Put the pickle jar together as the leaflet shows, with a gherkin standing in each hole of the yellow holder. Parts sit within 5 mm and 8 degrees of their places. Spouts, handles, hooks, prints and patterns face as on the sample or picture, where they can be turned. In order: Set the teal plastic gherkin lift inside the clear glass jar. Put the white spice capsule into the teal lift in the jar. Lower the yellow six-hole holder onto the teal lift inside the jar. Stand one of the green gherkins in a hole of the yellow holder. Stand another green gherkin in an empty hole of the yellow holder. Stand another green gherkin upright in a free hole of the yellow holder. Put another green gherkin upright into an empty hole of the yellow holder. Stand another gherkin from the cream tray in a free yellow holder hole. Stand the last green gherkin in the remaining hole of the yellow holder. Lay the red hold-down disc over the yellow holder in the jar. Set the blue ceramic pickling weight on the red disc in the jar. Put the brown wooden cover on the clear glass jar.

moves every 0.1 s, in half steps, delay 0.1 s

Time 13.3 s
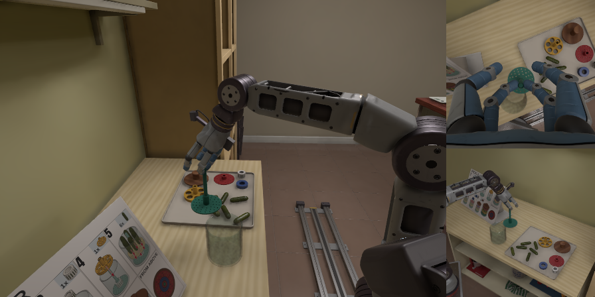C525 R484587409458587524547499588048t518462646i518527647m482511647r482489647e594550347

R550520442
R535516457
R519510476
hold
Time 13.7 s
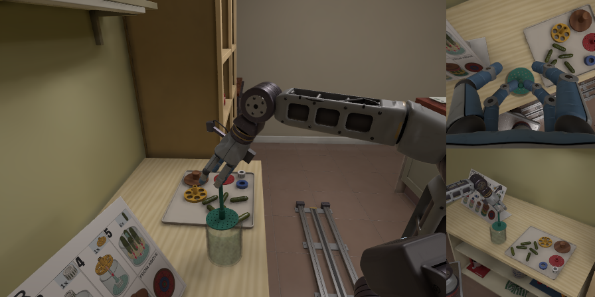C525 R493591399457588522545499589048t518462646i518527647m482511647r482489647e603550343

hold
hold
hold
R500508496
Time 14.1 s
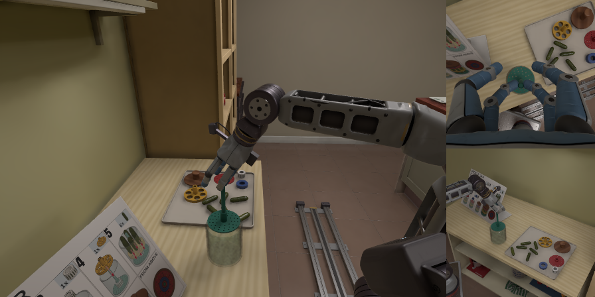C525 R494591398457588522545500589048t518462646i518527647m482511647r482489647e605551342

R501518494
R501526494
R499532497
R500544500
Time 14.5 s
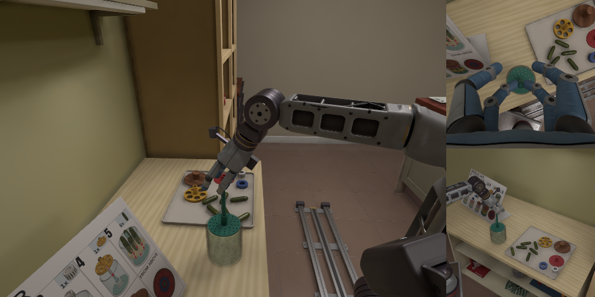C525 R494594397457588522545500589048t518462646i518527647m482511647r482489647e605551342

R500556500
R500566500
R500572500
R500570500
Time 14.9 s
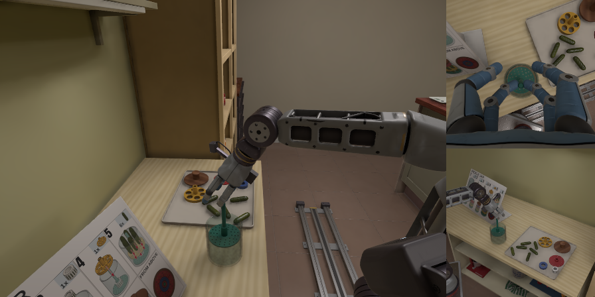C525 R494605397457588522545500589048t518462646i518527647m482511647r482489647e606551342

R500562500
R500550500
R500536500
R500518500
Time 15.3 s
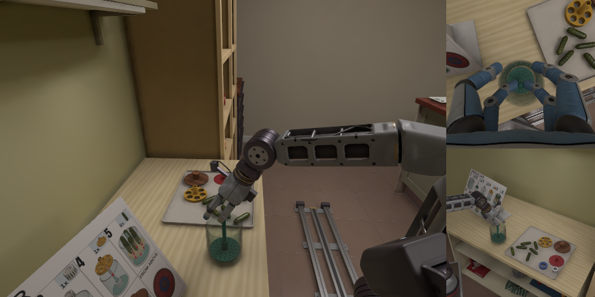C525 R494618397457588522545500589048t518462646i518527647m482511647r482489647e605551342

hold
hold
Rm500506500r500494500
hold
Rm500505499r500495499
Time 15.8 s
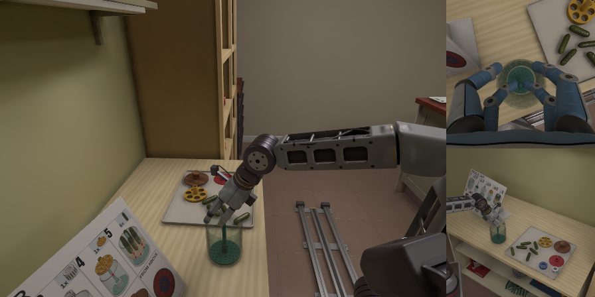C525 R494620397457588522545500589048t518462646i518527647m482512647r482488647e605551342

Rm500503500r500497500
Rm500501500r500499500
Rr500501500
Rm500499500r500501500
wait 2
R500478500500502500500t500508500i500503500m500513500r500486500
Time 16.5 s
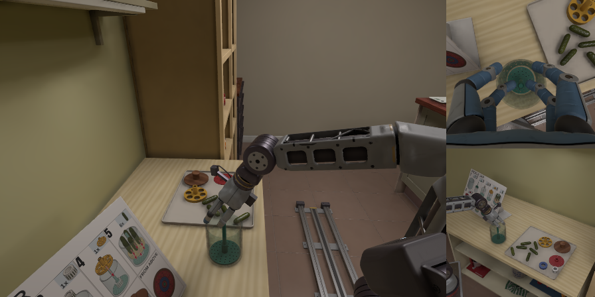C525 R494620397457588522545500589048t518462646i518527647m482516647r482484647e605551342

R502460505500506500500m500514500
R508460533500514500500
R511478566500520500500
R516500591500524500500
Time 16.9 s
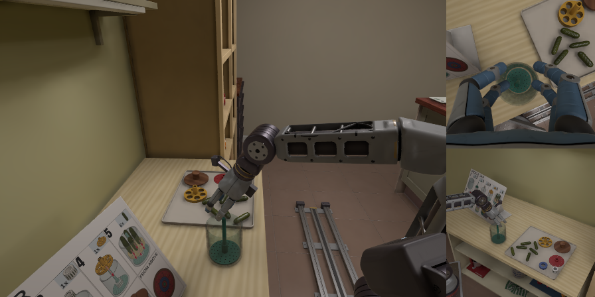C525 R495614401459588525551500586044t518470646i518529647m482529647r482471647e605551342

R518518601501526498500
R520526605501528498500
R519526607500528500500
R519526607500528500500
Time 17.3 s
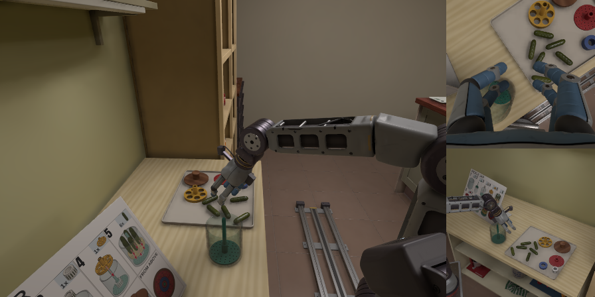C525 R499617422465588531566500575044t518470646i518529647m482530647r482470647e597550345

R519528607501528498500
R520526605501526498500
R520526605500526500500
R520526605500526500500
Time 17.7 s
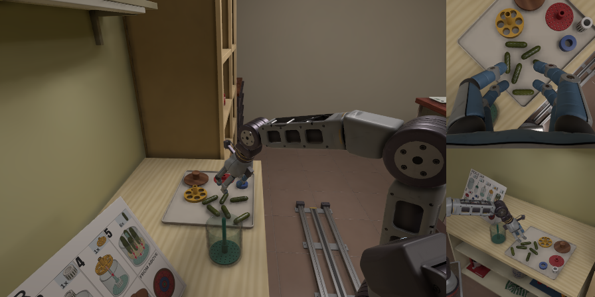C525 R503623444471589537579500562044t518470646i518529647m482530647r482470647e587550353

R519526607501528498500
R519526607501528498500
R520528605502528501500
R520526605502526501500
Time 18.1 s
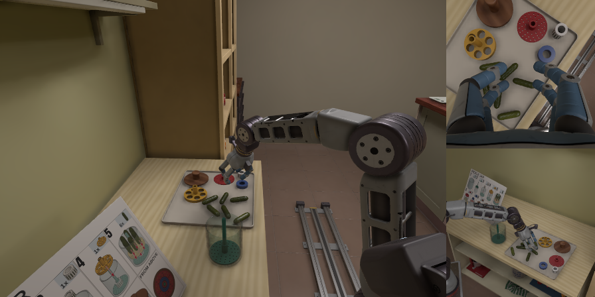C525 R508629468480589541590500543044t518470646i518529647m482530647r482470647e576552369

R520526605500526500500
R519526607501528498500
R520526605501528498500
R520526602500526500500
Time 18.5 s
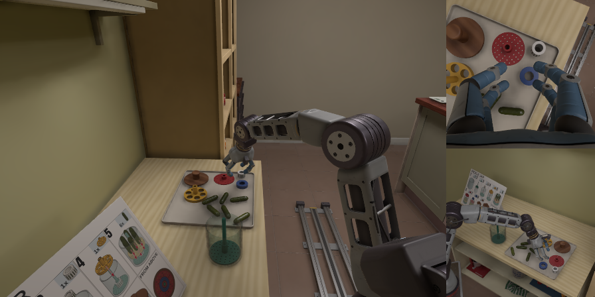C525 R512633488488589544596499527044t518470646i518529647m482530647r482470647e570556380

R519524595500524500500
R515518575502520501500
R510512550502514501500
R505506525
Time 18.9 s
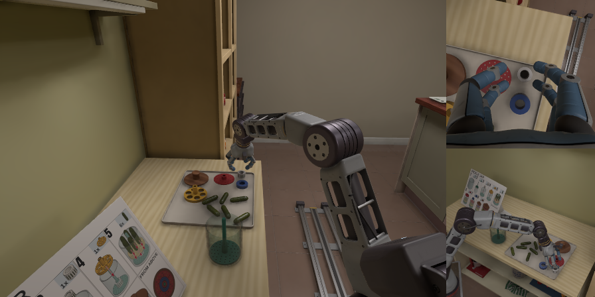C525 R516638505495589545599500512044t518470646i518529647m482530647r482470647e565564395

R502504510501502498500
hold
R498500499
R498502499
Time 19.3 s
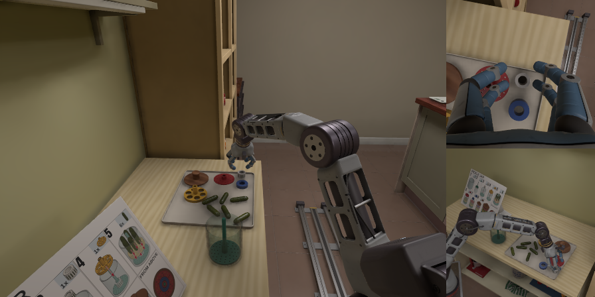C525 R516639507496589545599499510044t518470646i518529647m482530647r482470647e564565398

R503516504
R507530508
R505538507
R503534504
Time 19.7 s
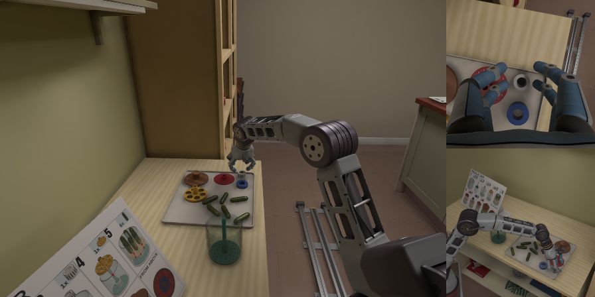C525 R517642508496589545599499510044t518470646i518529647m482530647r482470647e564566398

R500522500
R500508500
hold
hold
Rm500496501r500504501
